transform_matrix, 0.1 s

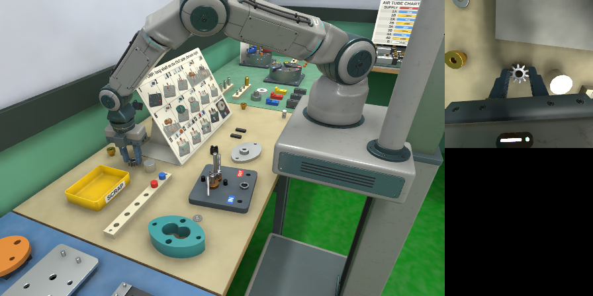R 616 217 22, 3 -10 -99, -98 -20 0, 33. Base. Camera 33 831 550, 35 -78 -52, -92 -40 0
matrix: 0.196 -0.980 0.025 0.616 -0.975 -0.197 -0.102 0.217 0.105 -0.005 -0.994 0.022; gripper: 0.033
base: 0.000 0.000 0.000

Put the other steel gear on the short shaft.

matrix: 0.196 -0.980 0.025 0.616 -0.975 -0.197 -0.102 0.217 0.105 -0.005 -0.995 0.043; gripper: 0.024
